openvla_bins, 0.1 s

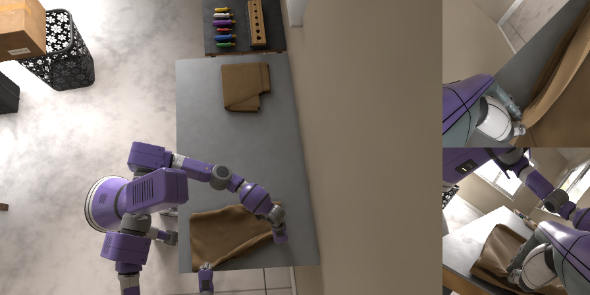R -80 565 1495, 1 -16 99, -4 -99 -16, 0, tips 14 39 124, 21 48 125, 3 48 125, -13 47 122. L 279 411 1541, 23 8 97, -17 -98 12, 0, tips 16 -39 124, 21 -55 127, 1 -51 125, -12 -47 122. Base. Camera 1627, -2 -32 -95

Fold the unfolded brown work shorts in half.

128 128 128 128 128 128 0 126 112 138 130 142 135 127 138 131 128 134 129 128 128 128 128 128 128 0 126 146 139 130 114 135 127 118 132 127 119 129 128 128 128
